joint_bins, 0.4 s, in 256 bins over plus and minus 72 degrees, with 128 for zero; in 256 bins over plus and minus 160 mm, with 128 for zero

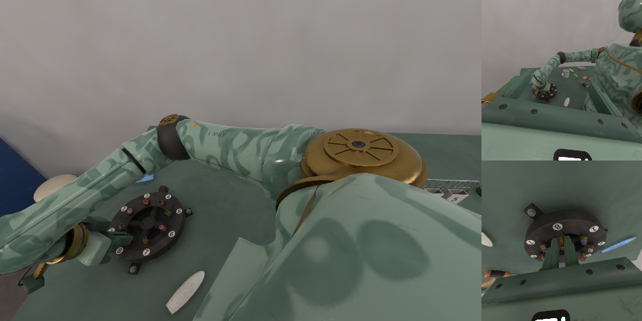R joints 84 12 -95 89 124 -140 -142, 457 -104 66, 3 -46 -88, 100 6 0, 11. L joints 21 48 30 129 -72 94 -63, 314 241 408, 10 -99 -7, -99 -10 -12, 110. Torso joints 338. Base. Head -61 44. Camera 106 -72 529, 35 -63 -69, -87 -48 0

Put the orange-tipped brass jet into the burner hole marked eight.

130 125 127 116 138 130 131 0 128 128 128 128 128 128 128 255 128 128 128 128 128 128
